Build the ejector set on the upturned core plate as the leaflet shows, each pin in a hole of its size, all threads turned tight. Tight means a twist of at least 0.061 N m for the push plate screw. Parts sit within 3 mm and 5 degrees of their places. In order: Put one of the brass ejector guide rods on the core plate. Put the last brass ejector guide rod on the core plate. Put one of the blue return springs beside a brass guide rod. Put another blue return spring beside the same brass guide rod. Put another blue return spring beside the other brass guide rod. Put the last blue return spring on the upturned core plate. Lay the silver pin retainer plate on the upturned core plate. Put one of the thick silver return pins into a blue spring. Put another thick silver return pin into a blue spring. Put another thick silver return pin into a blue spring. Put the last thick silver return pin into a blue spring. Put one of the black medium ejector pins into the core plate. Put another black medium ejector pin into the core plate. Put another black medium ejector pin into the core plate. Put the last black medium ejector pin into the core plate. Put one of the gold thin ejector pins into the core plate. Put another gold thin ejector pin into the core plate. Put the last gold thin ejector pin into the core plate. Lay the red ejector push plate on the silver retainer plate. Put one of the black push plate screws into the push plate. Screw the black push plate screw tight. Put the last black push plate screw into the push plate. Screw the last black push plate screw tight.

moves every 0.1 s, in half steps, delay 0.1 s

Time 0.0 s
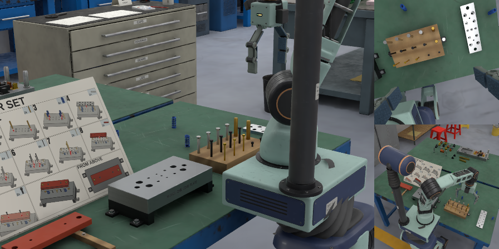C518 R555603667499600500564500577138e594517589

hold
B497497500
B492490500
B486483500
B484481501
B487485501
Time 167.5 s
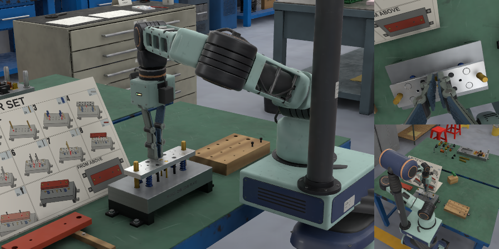C518 R480637598500600500564500577007e517564519

hold
hold
R500498500
R500488500
R498472498
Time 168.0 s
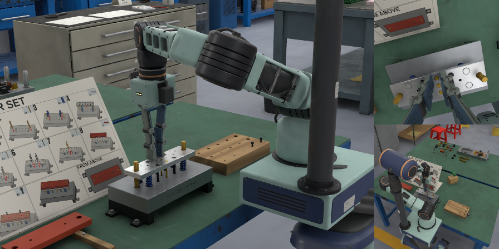C518 R480636598500600500564500577016e517564519

R494448494500504500500
R489434489500510500500e510486503
R475446475500520500500e504504496
R462472462500530500540e499520490
R454496458500536500540e495528488
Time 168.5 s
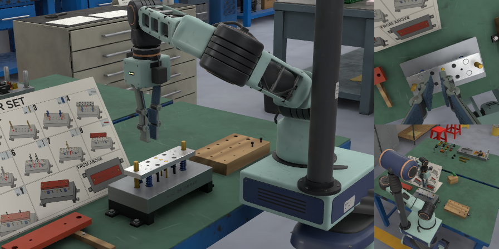C518 R475623593500600501574500567018e520563518

R454510458498536500540e493534488
R454516458498536500540
R456516458500536502537
R456516456500536502500e504506494
R456516456498536502500e506496496
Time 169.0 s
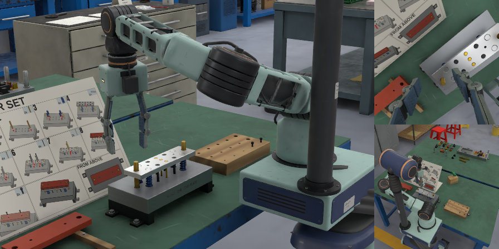C518 R462626581500600501593499538076e519570515

R454516458498536502500
R454516458500536502500
R454516456500536502500
R458516458500536502500e490528497
R456516458500536502500e490518501
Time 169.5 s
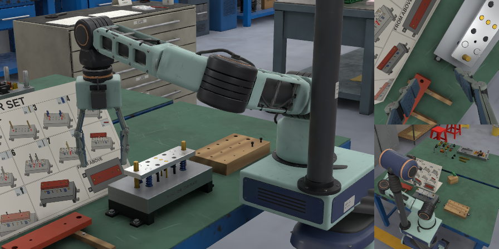C518 R450631569500600500600500504076e517575514

R454516458500536502500e496492506
R454514456498536502500e492494508
R456514456498536502500
R456516458500536502500
R456516458500536502500
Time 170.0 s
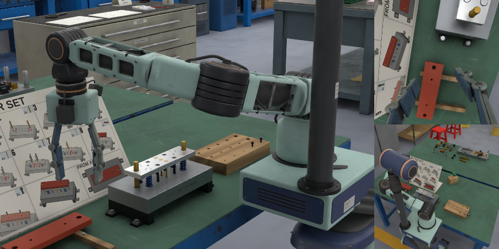C518 R438635557500600500595500470076e514577516

R456516458500536502500e480520509
R456518458500534502500e480522509
R458530460500534502500e482524509
R462544464498530502500e486526507
R473558475498522502500e486534503
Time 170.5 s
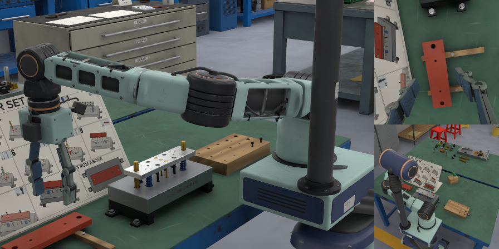C518 R426642546501600501581500441076e508584519

R485564485498512502500
R494554494
R498534500500502502500
R500514500
hold
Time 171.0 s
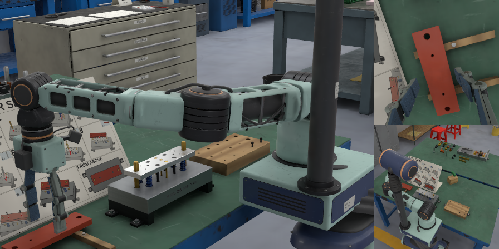C518 R424654544500600500577500436076e508589518

R500500500
hold
R500502500
R502510500
R502518498
R502522498
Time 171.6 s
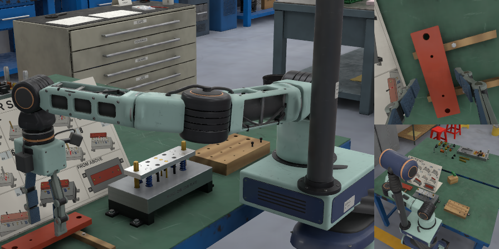C518 R424656544500600500577500436076e508590518

R502522498
R500514500
hold
R500500500
hold
R500500500500500500460
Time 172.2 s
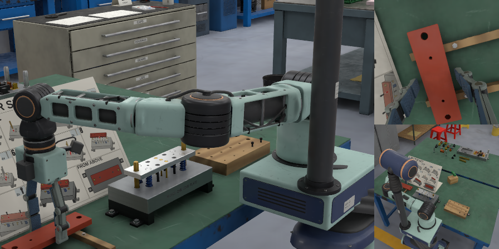C518 R424659543500600500577500436076e508591517

R500500500500500500460e498510500
R500500500500500500460e498510500
R500500500500500500460e500502500
R498500500500500500460
R500500500500500500490
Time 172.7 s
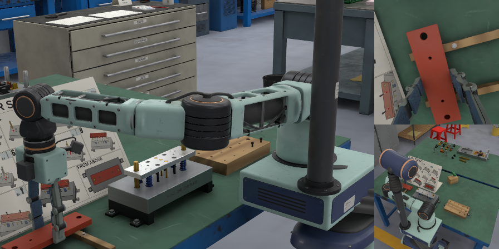C518 R425659543500600500577500436056e508592517

R500496500500500500490
R498486500500500500490
R500468502
R502434504
R507406510e506454504
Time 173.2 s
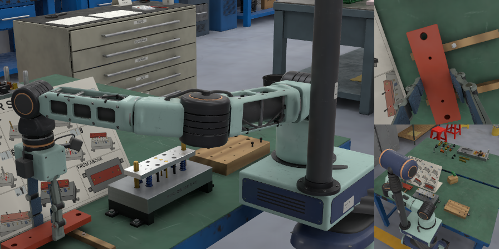C518 R424656543501600500577500436055e508591518

R523394527e508454502
R542404546
R555422561
R562442571
R566452578e524448499
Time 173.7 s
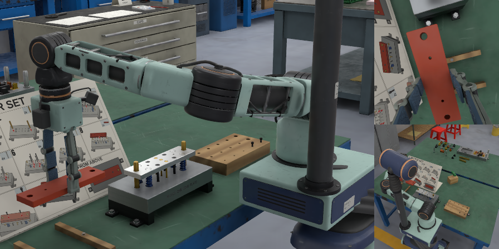C518 R436632557499600499577500436055e513577517

R568454580e522448503
R568454578
R568454578
R568454580e507468510
R566454580
